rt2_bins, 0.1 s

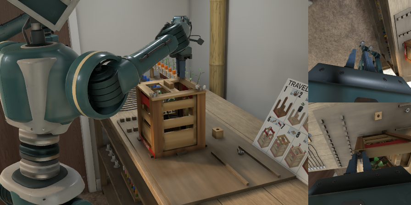R 613 -105 270, 0 1 -100, -50 -86 -1, 16. L 315 380 328, 0 -1 -100, 30 -96 0, 22. Base. Camera -556 -861 638, 75 58 -33, 60 -80 -4

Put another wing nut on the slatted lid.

0 127 128 128 128 128 95 165 128 128 128 128 128 128 203 128 128 128
